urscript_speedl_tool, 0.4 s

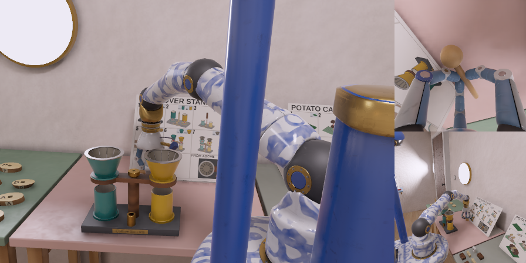R -130 491 1072, -1 100 0, -86 -1 -51, 8, tips 0 -9 132, 16 10 133, -7 3 132. Base. Camera 537, 2 30 95, 100 -5 0

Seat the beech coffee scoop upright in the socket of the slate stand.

speedl(in_tool([0.055, 0.042, -0.228, 0.18, -0.08, -0.11]), a=5)
rq_move(255)
set_thumb([0.000, 0.000, 0.000])
set_index([0.000, 0.000, 0.000])
set_middle([0.000, 0.000, 0.000])
set_base([0.000, 0.000, 0.000])
